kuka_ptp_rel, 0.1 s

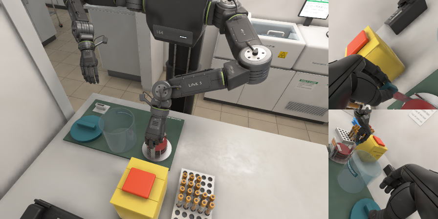R joints 109 83 -123 133 64 -30 22, 433 -220 226, 16 13 -98, 76 62 21, 42, tips 13 12 104, 17 67 106, 3 67 105, -11 67 103, -23 69 92. L joints 82 33 -104 99 41 -67 89, 571 109 131, 0 0 -100, -99 -13 0, 5, tips 13 -31 105, 19 -48 105, 5 -48 105, -8 -34 49, -18 -33 45. Torso joints 819. Base. Camera 912 297 711, -64 -27 -72, -40 91 2

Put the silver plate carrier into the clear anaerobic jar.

R: GRIP(42.0)
L: PTP_REL {A1 0.38, A2 -0.05, A3 0.49, A4 -0.70, A5 2.41, A6 0.12, A7 -1.56}
L: GRIP(0.0)
